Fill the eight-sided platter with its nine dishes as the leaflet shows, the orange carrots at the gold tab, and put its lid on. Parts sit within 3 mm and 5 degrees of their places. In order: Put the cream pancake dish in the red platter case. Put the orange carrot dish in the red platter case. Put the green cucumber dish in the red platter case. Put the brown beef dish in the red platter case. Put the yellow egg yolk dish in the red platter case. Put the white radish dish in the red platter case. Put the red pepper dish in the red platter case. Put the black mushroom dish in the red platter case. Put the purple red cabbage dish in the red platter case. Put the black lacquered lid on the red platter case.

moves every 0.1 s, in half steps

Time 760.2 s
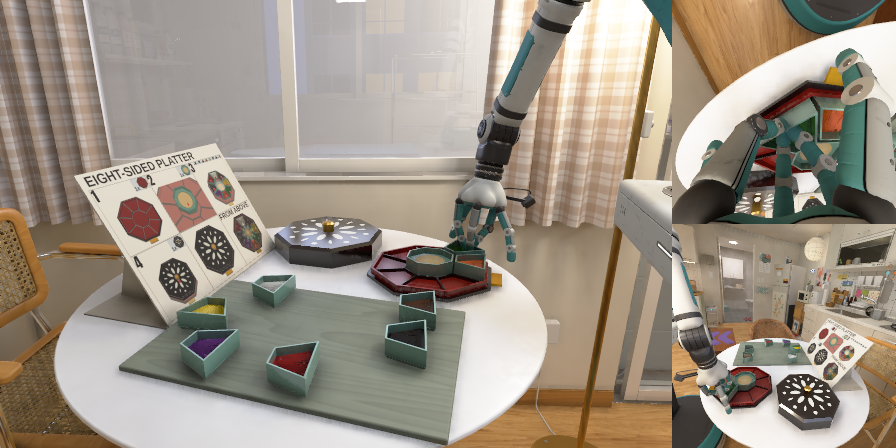C518 R576588489480597488413477456000t500495645i589471645m505507648r494507647l409470645e612441446

R502508498
R502506498
hold
R500500498
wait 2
Rt500520484m487484486r512482485
R500498500t500507496m495494496r504493496
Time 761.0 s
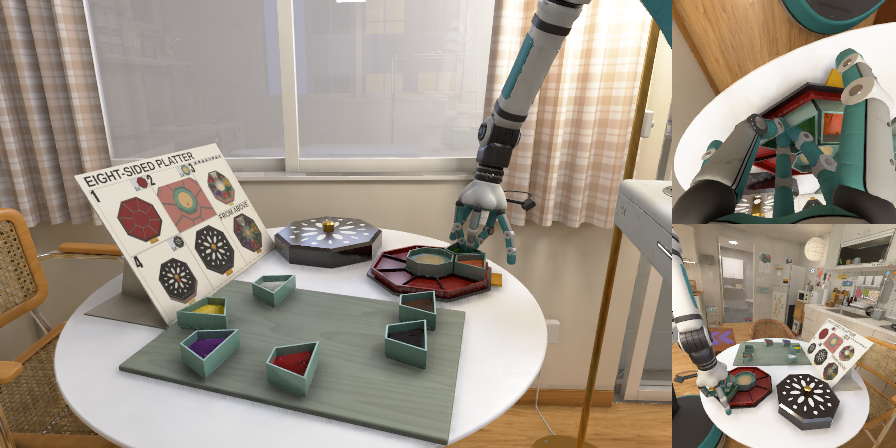C518 R576589488480597488413477456000t500494645i589471645m505507648r494507647l409470645e612442447

Rt500499500m500501500r500501500
hold
Rt500500499m500500499r500500499
Rt500500499m500500499r500500499
Rt500498499m501502499r499502499
Rt500492500i508498496m503505499r497505499l493498496
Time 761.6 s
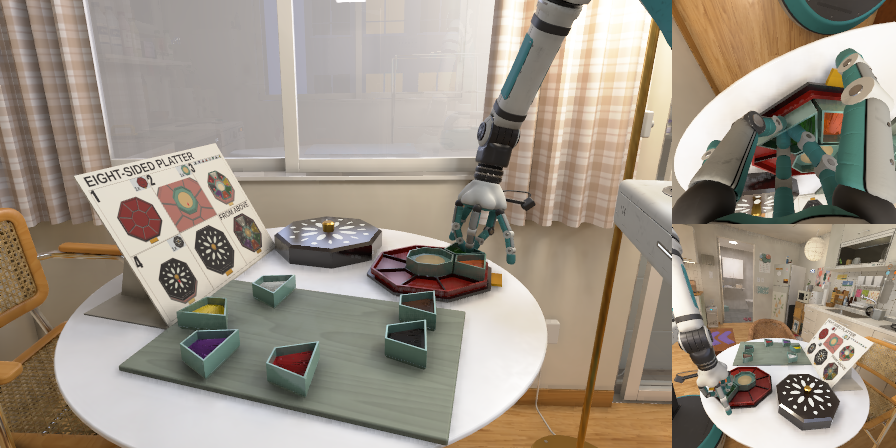C518 R576589489480597488413477456005t500492645i589471645m507509648r493509648l409470645e612442447

Rt500490501i513496493l487496492
Rt500494502i513496492m502503500r498503500l487496492
R502496498t500499501i513496491m501501500l488496491
R502490498i511497492l491497493
R500480498t500501500i508497494l494498494
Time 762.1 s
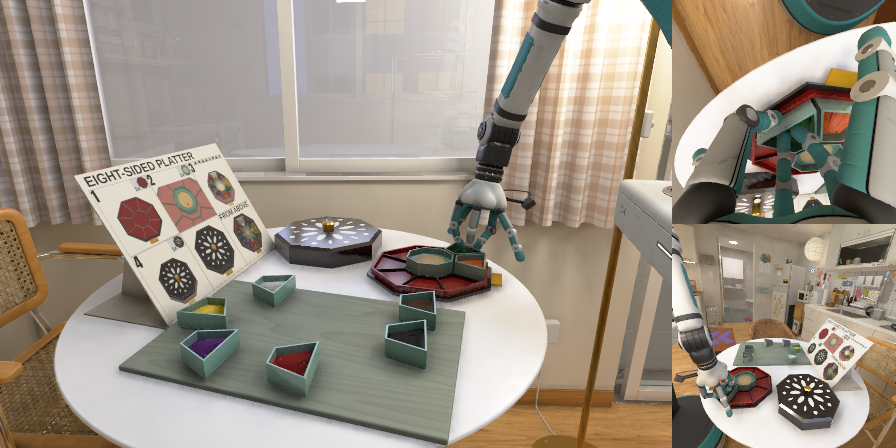C518 R576589488480597488413477456017t500483646i606466635m510513647r490513647l394465635e612441447

R498464496500504500500i505498496l493498494
R492454492498510500500l496499496
R481462479498526498500l496499496
R468478464496542498500l496499496
R455490451494558498500l496499496
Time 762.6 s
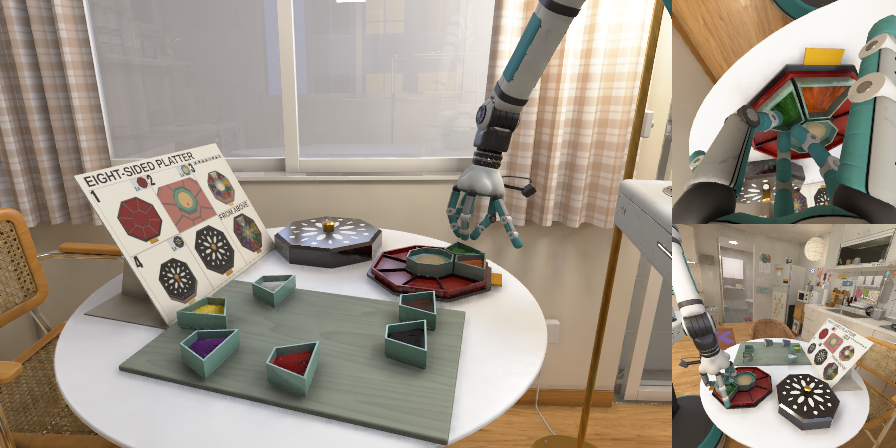C518 R572580484479597491406477473017t500484646i611464630m510513647r490513647l390465632e613436438

R447498443494568498500
R445498439494572500500
R447498439494572500500
R453498443492568502500
R457498446494564502500
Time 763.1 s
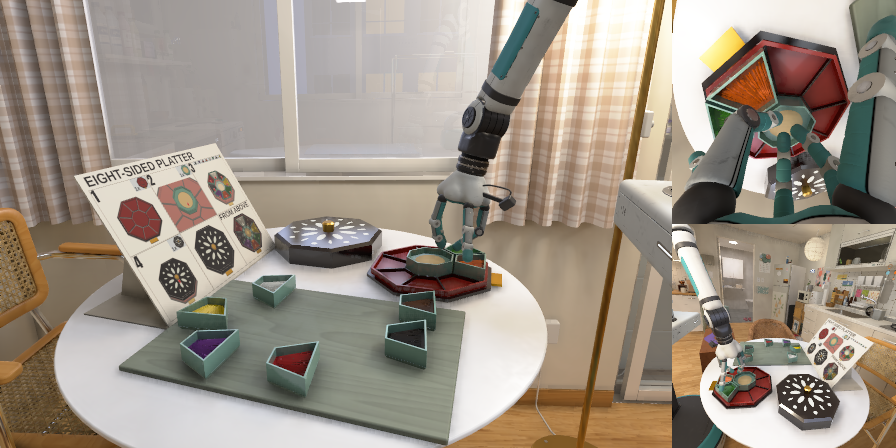C518 R558580469477597500409479536017t500484646i611464631m510513647r490513647l390465632e609433428

R463498448494560502500
R465498450494556504500
R471498454496550504500
R474496457496546504500
R476496459496544504500
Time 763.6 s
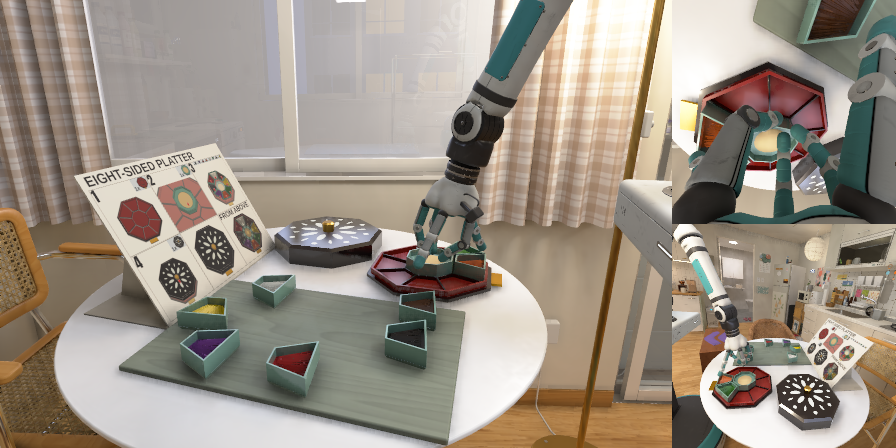C518 R549580456477597507438480576017t500484646i611464631m510513647r490513647l390465632e606432420

R478498461496542504500
R480500463496538502500
R482500465496536502500
R482500465498536504500
R484502465498536504500
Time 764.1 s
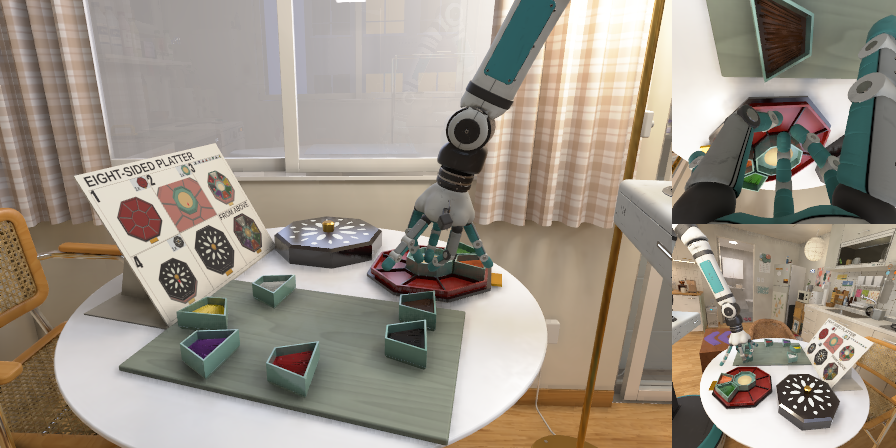C518 R544580447479597512466481592017t500484646i611464631m510513647r490513647l390465632e603432415

R486502465498534504500
R486502465498536504500
R486500463498538504500
R484500461498538504500
R484502457498540504500
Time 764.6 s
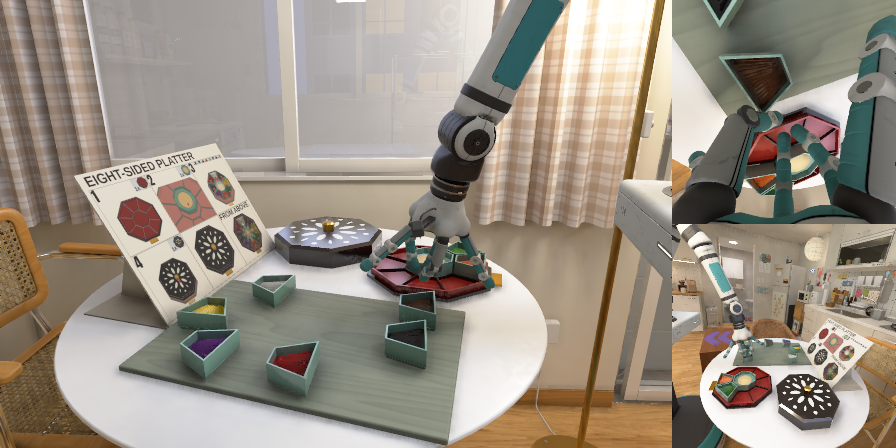C518 R539580437481597518498482598017t500484646i611464631m510513647r490513647l390465632e600432410

R483502451498546504500
R483502447500552504500
R481502443500554506500
R483502447500550506500
R486500457500540504500
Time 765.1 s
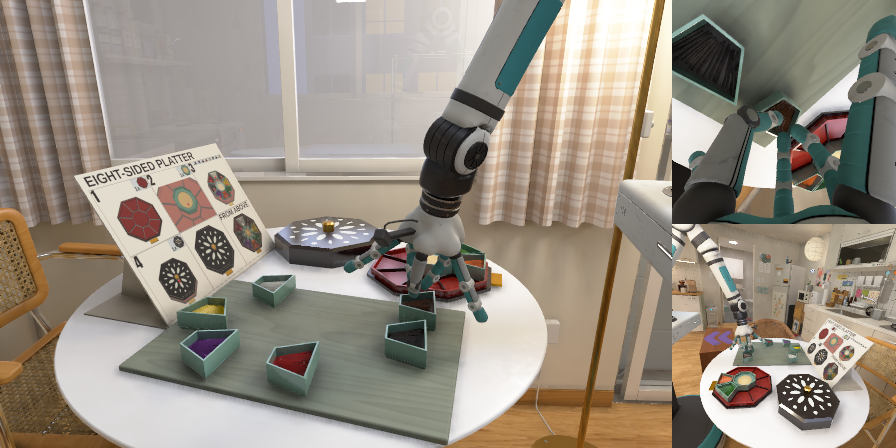C518 R534581422487596525546483587017t500484646i611464631m510513647r490513647l390465632e594434402

R492500471500528502500
R497498486500516502500
hold
hold
hold
hold
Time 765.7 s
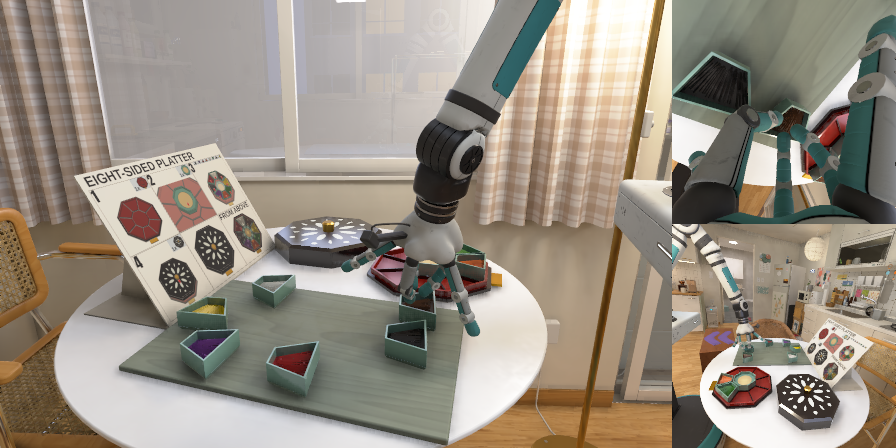C518 R532581418490596527557483580017t500484646i611464631m510513647r490513647l390465632e592435400

hold
R504500502
hold
hold
R502498502
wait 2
R502502500
R502510500498500498500
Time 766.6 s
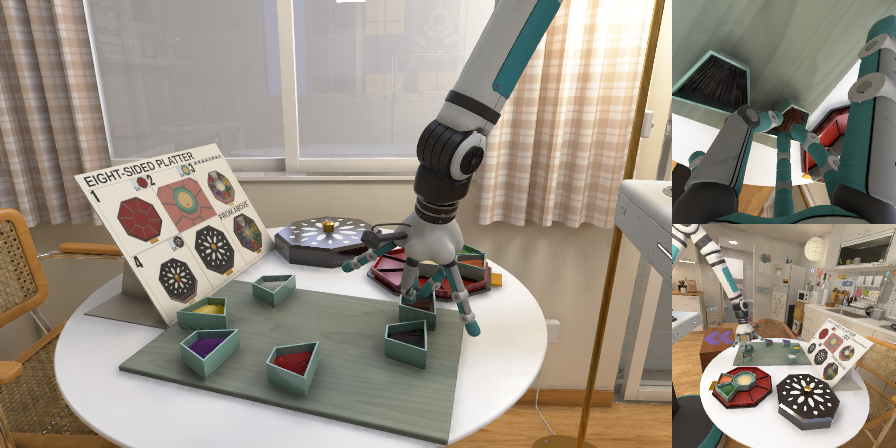C518 R532582418490596527557483580017t500484646i611464631m510513647r490513647l390465632e592435400

R502524502
R502534502m499499500r501499500l497499497
R502530500t500504500m497496500r503496500
R502518500
R502508500t500504500m496495499r504495499
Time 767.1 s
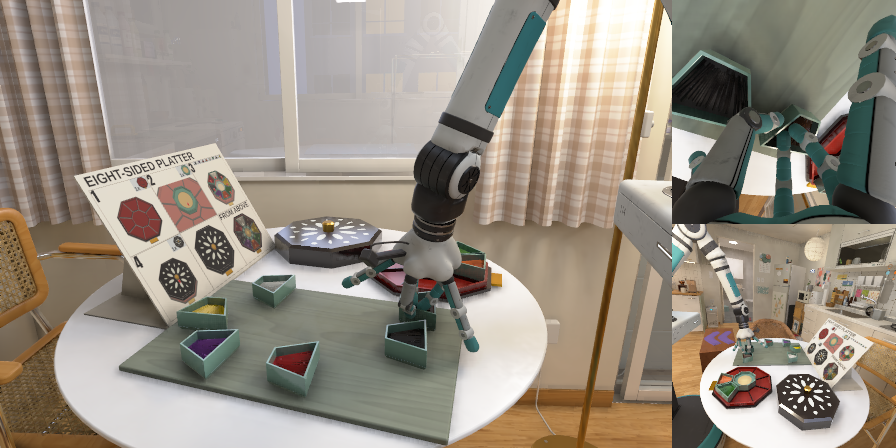C518 R532589418491596527557483580010t500487646i611464631m508511647r492511647l390465632e586439401

Rt500504500m496495499r504495499
Rt500504501m496495500r504496500
Rt500504501m495495502r501500500
Rt500501499m497497500r502499498
Rt500510493i500501500m492491491r508491493l499499499
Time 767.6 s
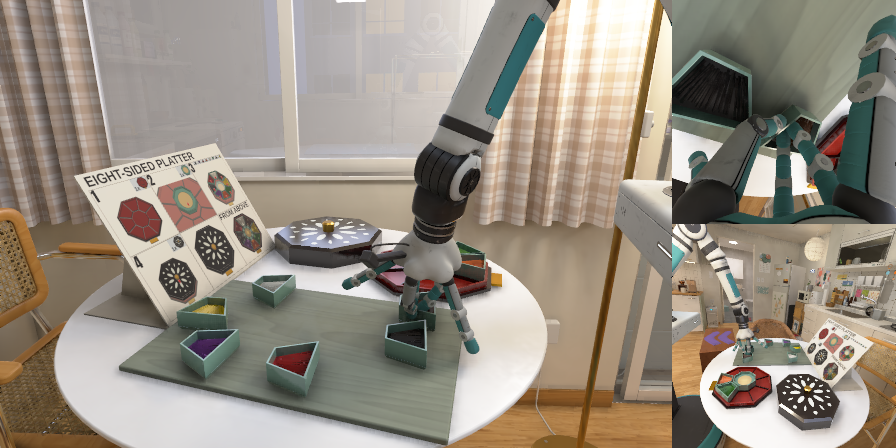C518 R532589418491596527557483580004t500491648i611464631m506507651r493508648l390465632e586439401

Rt500521484i497501502m486483482r514483486l501500501
Rt500528478i495502505m482477476r518477480l504501504
Rt500526479i494501504m483478478r517478480l507502505
R502490502i495501503l507502505
R502482502i495502504l506502505
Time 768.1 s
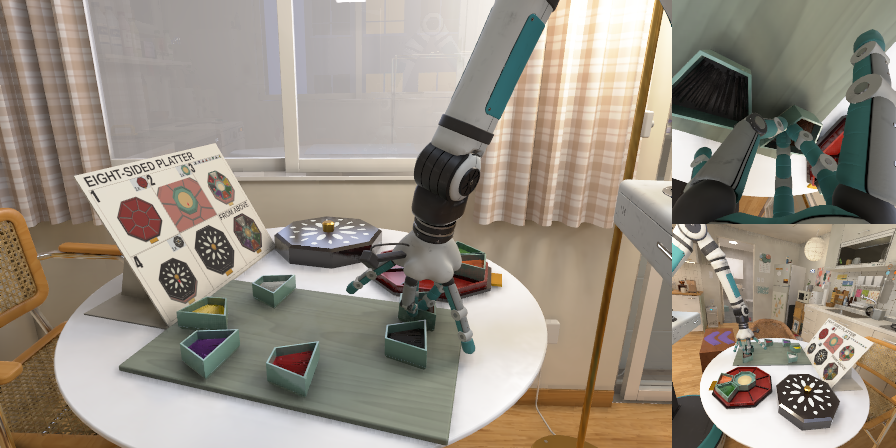C518 R532589418491596526557483580000t500493645i603466638m506506647r495506646l397466637e586438401

R504460504500498500500i494502504l506502504
R505440510500494500500i494502504l506502504
R509434527500480500500i497501502
R512444543500466500500t500525480i497501502r517478479l504501502
R515464557502456500500
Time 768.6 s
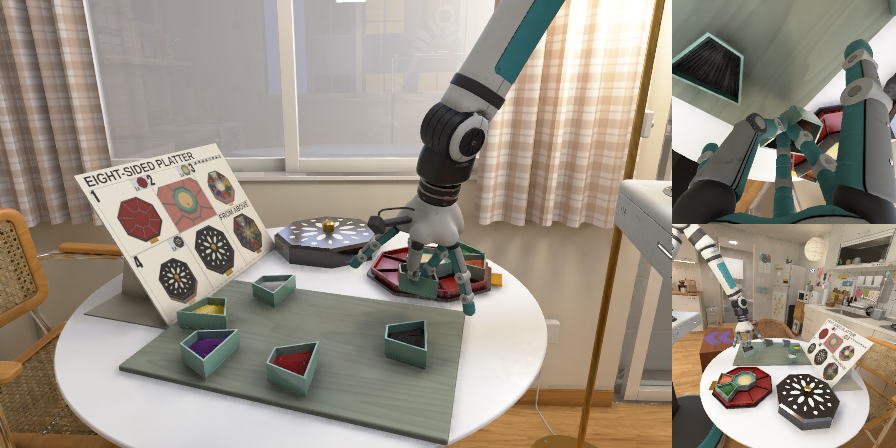C518 R533575424487596525545484588000t500493645i597469642m506506647r495506646l404469642e600431403

R516484565502450498500m483479479l504501502
R517496563500450498500l504501502
R513498557500454500500
R513498551502460500500
R513498547502464500500l502501501
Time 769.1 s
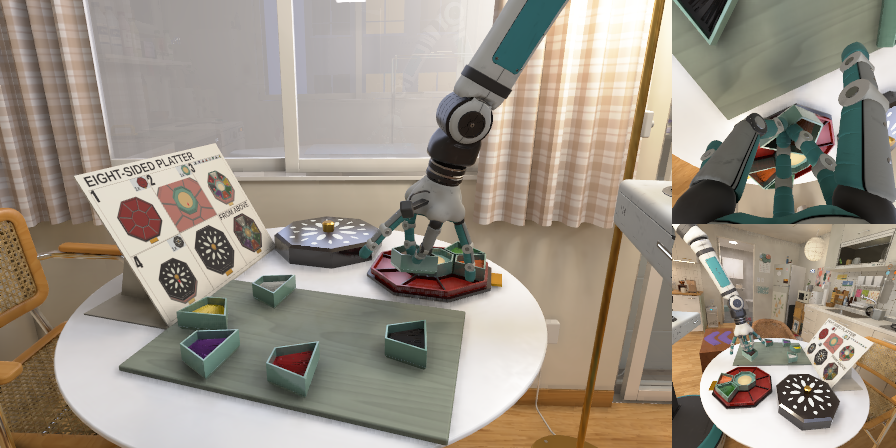C518 R537574439478596518505483598000t500494645i595469643m506506647r495506646l409470644e605430409

R512498543502466500500
R510498541502468500500
R510498539502470500500
R510498539502470500500
R512500541500468500500m483480480r518477478
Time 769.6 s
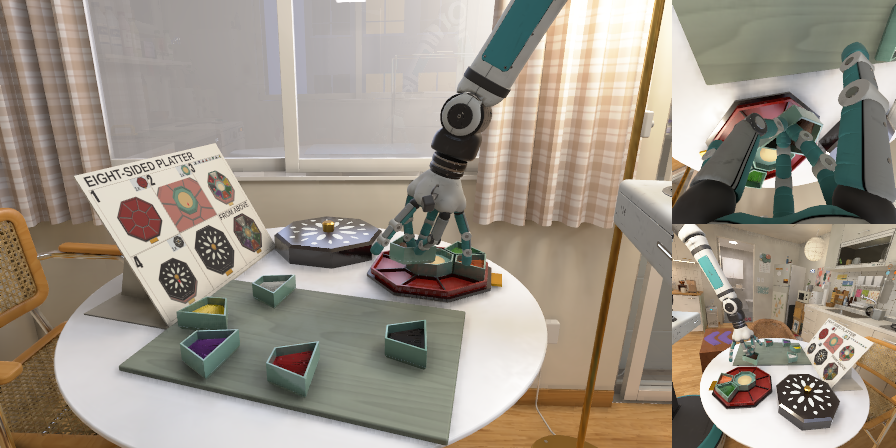C518 R539574449474596511477482596000t500494645i595469643m506506647r495506646l410471645e606430414

R512502543500466500500
R511506547502462500500
R513508551502458498500
R515508561502452500500
R518508571502444500500
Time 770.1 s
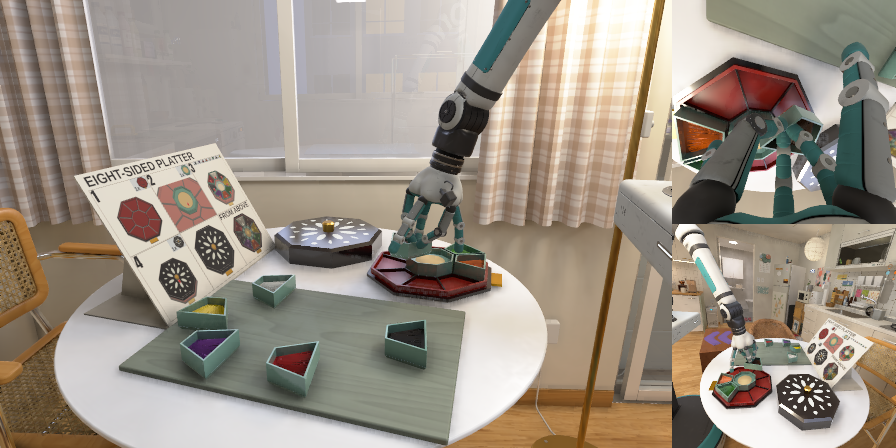C518 R541575461472596503448482583000t500494645i595469643m506506647r495506646l410471645e605433424

R521508583502434500500
R523508593502424500500
R522508601502418500500
R522508603502418500500t501524481r518477477
R519506587502430500500
